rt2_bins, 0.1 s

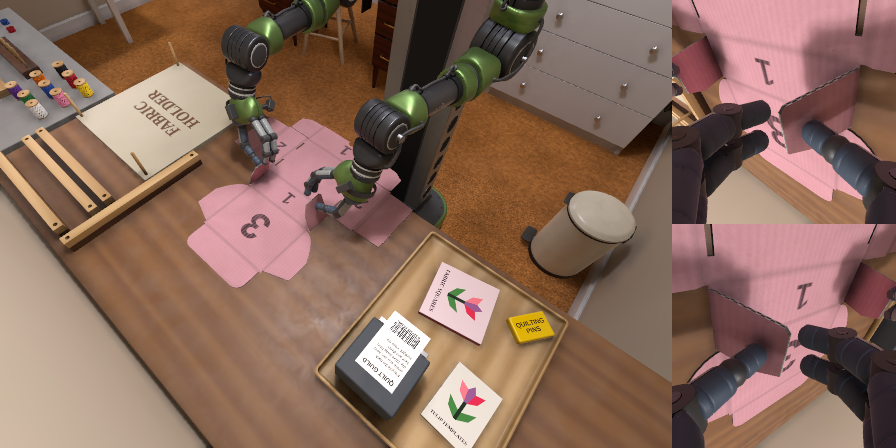R 496 -95 72, 29 64 -71, -24 77 59, 22, tips 0 -21 146, 12 18 146, -12 18 146. L 496 80 72, 29 -64 -71, 24 77 -59, 22, tips 0 21 146, 12 -18 147, -12 -18 147. Base. Camera 824 408 690, -41 -34 -84, -65 76 1

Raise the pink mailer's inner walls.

0 121 116 129 127 131 126 212 128 128 128 128 128 128 128 128 128 125 141 129 130 128 132 215 128 128 128 128 128 128 128 128 128 128 128 128
